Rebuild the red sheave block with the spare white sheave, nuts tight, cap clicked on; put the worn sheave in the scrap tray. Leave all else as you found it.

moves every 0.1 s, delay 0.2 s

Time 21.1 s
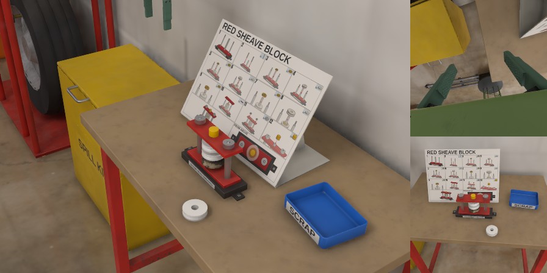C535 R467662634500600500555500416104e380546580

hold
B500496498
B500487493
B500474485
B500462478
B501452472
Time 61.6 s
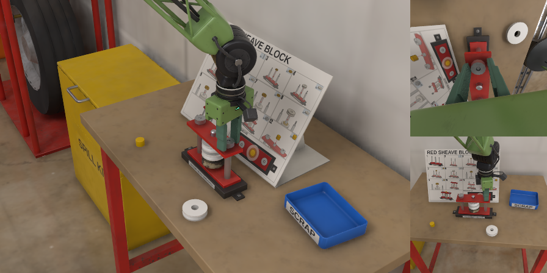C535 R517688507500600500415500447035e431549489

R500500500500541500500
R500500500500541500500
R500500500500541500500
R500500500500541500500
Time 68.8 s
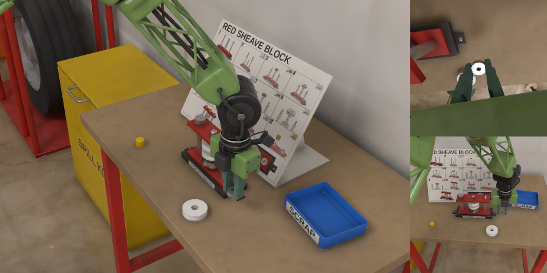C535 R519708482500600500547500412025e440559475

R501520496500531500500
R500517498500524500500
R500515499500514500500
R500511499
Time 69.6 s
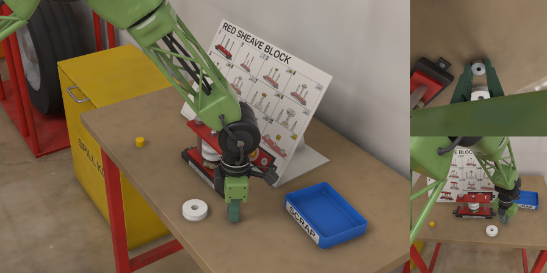C535 R520718480500600500505500400025e446566474

R500500500500500500512
hold
hold
hold
hold
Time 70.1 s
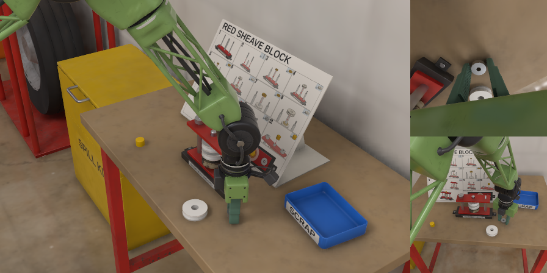C535 R520718480500600500505500400037e446566474

hold
R499487500500504500500
R499474501500510500500
R498464504500521500500
R498462507500532500500
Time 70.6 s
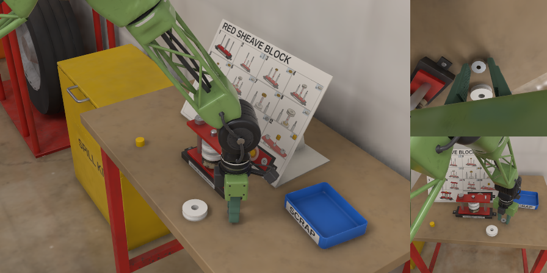C535 R519711480500600500494500400037e443562474

R496461513500537500500
R494461517500538500500
R493465522500538501500
R491468524500538501503
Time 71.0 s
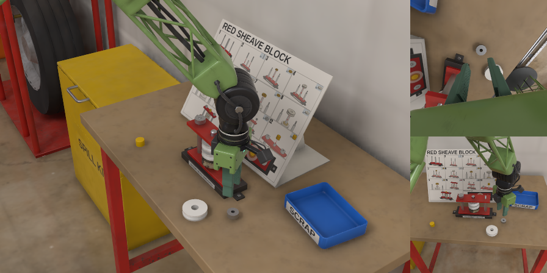C535 R517695486500600500443500417037e435552476

R490470527500537500500
R489474530500537500500
R489477532500537500500
R488479533500537500500
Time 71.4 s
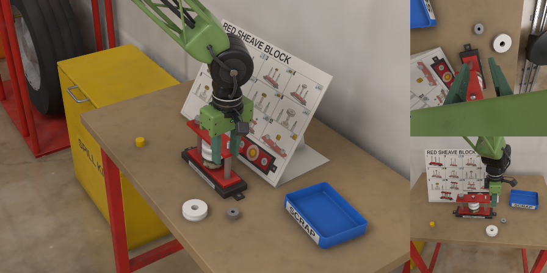C535 R513682498500600500408500460040e427544482

R488482535501537500500
R487485536501536500500
R487490536500536500500
R486493537500536500500
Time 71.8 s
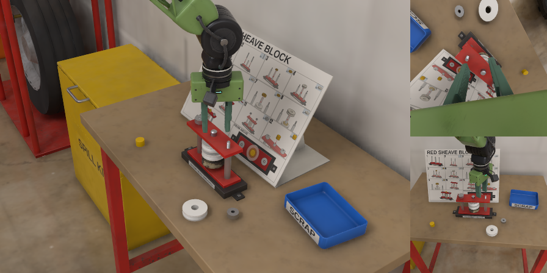C535 R508675513500600500401500513040e421539490

R486499537500536501500
R487508536500536501500
R489517532500536500500
R492527522500533500500
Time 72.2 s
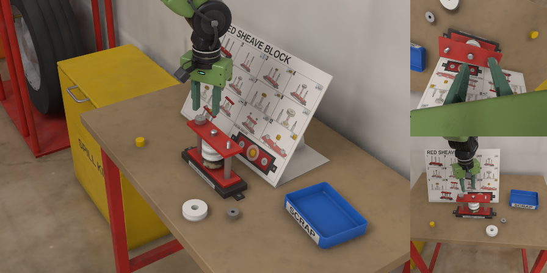C535 R502675527500600500417500556040e418539499

R496530512501526500500
R499526505501514500500
R499517501
R500508500
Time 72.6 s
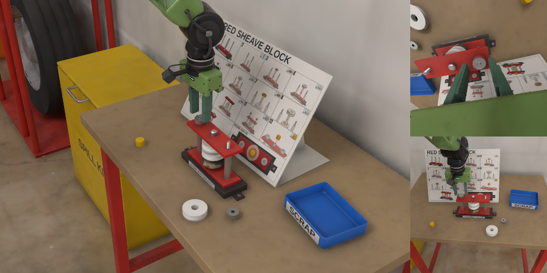C535 R500687533500600500444500583040e421544505

R500502500500500500500
hold
hold
R500500500500500500460
hold
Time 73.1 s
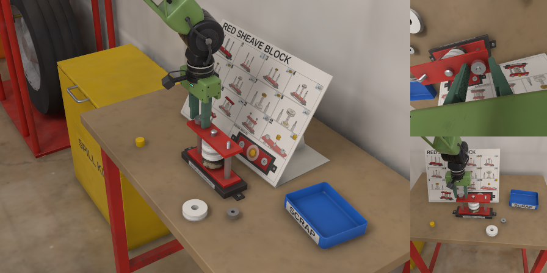C535 R500689534500600500444500583040e422545505

hold
hold
hold
hold
